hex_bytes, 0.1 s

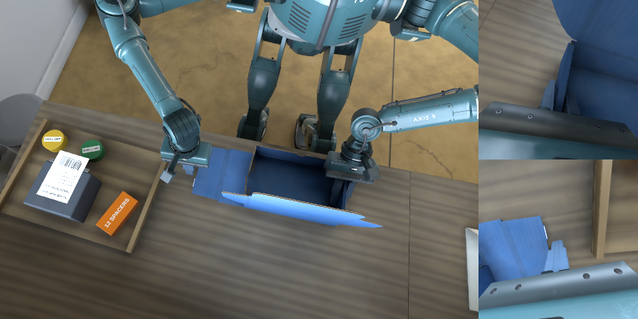R -110 815 283, -3 99 -10, -99 -1 16, 0. L 268 803 201, -11 78 -62, -99 -1 17, 14. Base. Camera 828, 2 93 36, 100 -2 0

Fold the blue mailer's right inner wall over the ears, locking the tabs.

800800800800800800FFF8387FE7CC800800800DEE800800800
